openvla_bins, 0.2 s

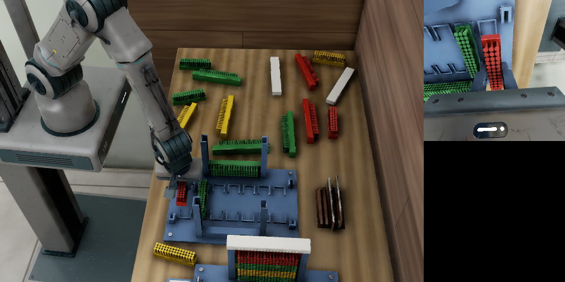R -76 116 1304, 5 49 87, -100 -4 8, 24. Base. Camera 1928, -4 -66 -75

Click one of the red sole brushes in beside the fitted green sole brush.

132 140 134 127 127 126 0 128 128 128
